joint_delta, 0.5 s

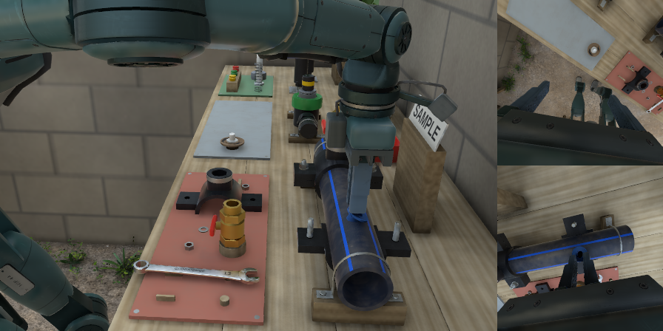R joints 105 47 -115 82 -78 77 -128, 532 -307 115, 1 0 -100, -34 -94 0, 12. L joints 109 49 -87 108 -73 102 -119, 415 205 263, 0 0 -100, 0 -100 0, 110. Torso joints 412. Base. Camera 237 -776 413, 27 86 -42, 95 -30 1

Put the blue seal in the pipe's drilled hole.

R493499499499497493501500 B500500500
